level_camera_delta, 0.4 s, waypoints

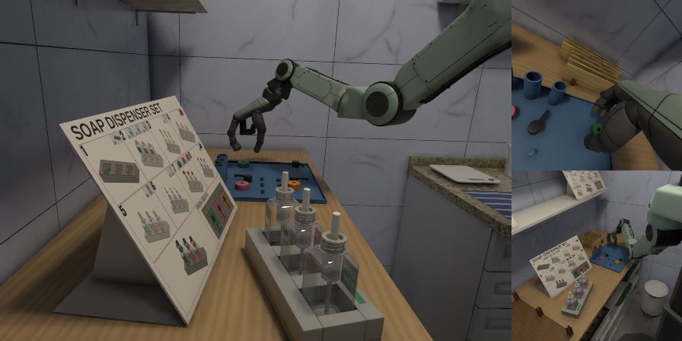R -19 255 1138, 0 100 -2, -94 1 34, 48, tips 20 23 149, 31 90 150, 8 90 150, -13 48 80. Base. Camera 341, 1 28 96, 100 -4 0

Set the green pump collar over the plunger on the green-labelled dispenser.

R491522552501504500501t500500500i500500500m500500500r500500501 B500500500
